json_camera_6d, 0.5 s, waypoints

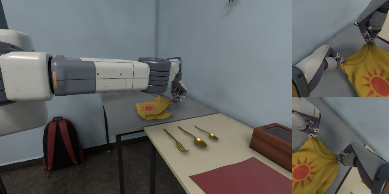R 154 15 854, -27 91 31, 77 1 64, 0, tips 15 43 125, 21 50 126, 6 52 128, -12 47 122, -27 49 109. L 102 -20 978, 3 99 10, -98 5 -21, 0, tips 13 -48 124, 23 -49 125, 2 -48 126, -13 -47 122, -27 -49 109. Camera 1142, 0 -95 -31
{"right": {"position": [0.154, 0.015, 0.854], "rotation": [-0.574, -0.417, 0.705, 0.772, 0.012, 0.635], "gripper": 0.000, "thumb": [0.015, 0.043, 0.125], "index": [0.021, 0.050, 0.126], "middle": [0.006, 0.052, 0.128], "ring": [-0.012, 0.047, 0.122], "little": [-0.027, 0.049, 0.109]}, "left": {"position": [0.102, -0.020, 0.978], "rotation": [0.211, 0.094, -0.973, -0.977, 0.046, -0.207], "gripper": 0.000, "thumb": [0.013, -0.048, 0.124], "index": [0.023, -0.049, 0.125], "middle": [0.002, -0.048, 0.126], "ring": [-0.013, -0.047, 0.122], "little": [-0.027, -0.049, 0.109]}}

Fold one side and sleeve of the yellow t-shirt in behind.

{"right": {"position": [0.150, 0.007, 0.850], "rotation": [-0.582, -0.415, 0.699, 0.768, 0.001, 0.641], "gripper": 0.000, "thumb": [0.019, 0.076, 0.110], "index": [0.019, 0.033, 0.117], "middle": [0.005, 0.038, 0.121], "ring": [-0.012, 0.047, 0.122], "little": [-0.027, 0.049, 0.109]}, "left": {"position": [0.098, -0.029, 0.973], "rotation": [0.192, 0.099, -0.976, -0.981, 0.048, -0.188], "gripper": 0.000, "thumb": [0.019, -0.076, 0.110], "index": [0.019, -0.032, 0.117], "middle": [0.005, -0.039, 0.121], "ring": [-0.013, -0.048, 0.122], "little": [-0.028, -0.050, 0.109]}}
